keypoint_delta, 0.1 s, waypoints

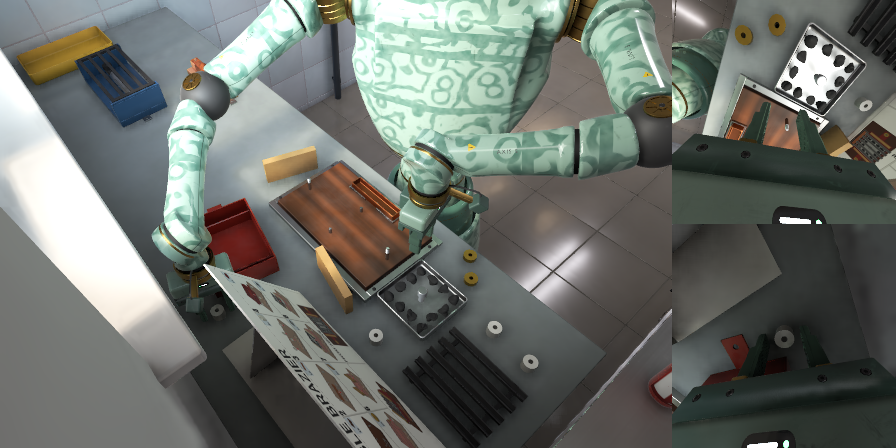R -276 804 439, 3 99 -10, -92 -1 -40, 44. L 122 716 529, 0 100 0, -57 0 -82, 38. Base. Camera 828, -4 78 62, 100 5 0

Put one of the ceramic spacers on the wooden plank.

R499505500500500501501500500 L499500501501500500501500499 B500500500
